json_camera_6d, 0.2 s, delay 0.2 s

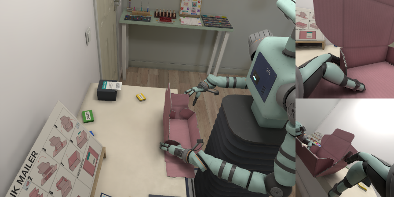R 240 17 1296, -52 85 5, -67 -37 -65, 81, tips 13 -10 103, 17 88 105, 3 90 105. L 113 238 1125, -17 -1 98, 97 18 17, 77, tips 29 5 104, 17 -87 105, 4 -82 105. Base. Camera 907, 6 -76 -64
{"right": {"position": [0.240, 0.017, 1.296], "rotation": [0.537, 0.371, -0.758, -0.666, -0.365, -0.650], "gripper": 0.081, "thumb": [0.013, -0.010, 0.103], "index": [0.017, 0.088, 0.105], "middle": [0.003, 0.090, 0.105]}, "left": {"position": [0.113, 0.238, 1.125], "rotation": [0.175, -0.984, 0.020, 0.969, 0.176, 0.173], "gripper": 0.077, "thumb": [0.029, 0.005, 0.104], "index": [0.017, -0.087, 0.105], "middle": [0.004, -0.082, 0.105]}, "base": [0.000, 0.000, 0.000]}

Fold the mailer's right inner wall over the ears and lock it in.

{"right": {"position": [0.250, 0.033, 1.246], "rotation": [0.311, 0.073, -0.948, -0.782, -0.547, -0.299], "gripper": 0.081, "thumb": [0.013, -0.010, 0.103], "index": [0.018, 0.090, 0.104], "middle": [0.003, 0.090, 0.105]}, "left": {"position": [0.115, 0.242, 1.130], "rotation": [0.188, -0.981, 0.036, 0.966, 0.192, 0.175], "gripper": 0.077, "thumb": [0.012, 0.005, 0.105], "index": [0.018, -0.085, 0.106], "middle": [0.004, -0.084, 0.105]}, "base": [0.000, 0.000, 0.000]}
